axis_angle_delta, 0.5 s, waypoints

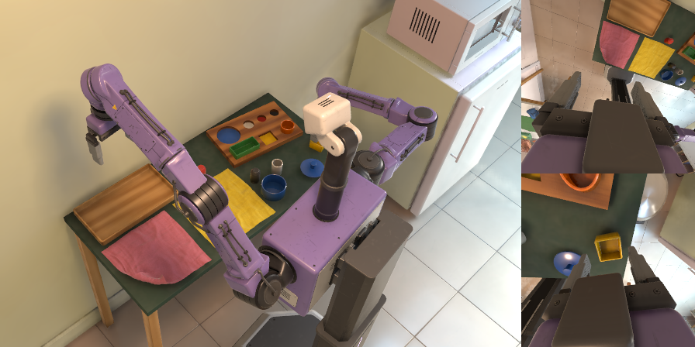R 376 -512 77, 1 -1 -100, 11 -99 1, 71. L 517 276 544, 0 0 -100, 0 -100 0, 94. Base. Camera -324 854 1672, 36 -52 -78, -77 -63 7

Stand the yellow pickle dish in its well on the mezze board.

right position: -0.5 -0.3 -4.7; rotation: 0.09 0.47 -0.88 0.8
left position: 0.1 0.0 0.0; rotation: 0.15 -0.06 -0.99 0.1
base: 0.0 0.0 0.0
